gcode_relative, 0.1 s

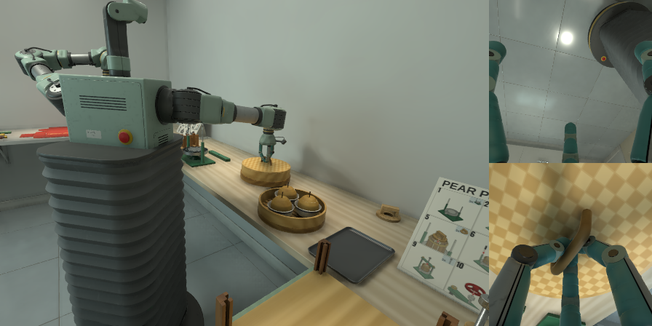R 560 -465 112, -1 0 -100, -72 70 0, 0, tips 0 -8 147, 7 3 146, -5 3 147. L 377 298 350, 0 0 -100, 0 -100 0, 142, tips 0 82 147, 71 -41 147, -71 -41 147. Base. Camera -705 -513 490, 94 13 -30, 15 -99 5

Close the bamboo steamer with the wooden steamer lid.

T1 G91 G1 X-0.2 Y-0.2 Z20.5
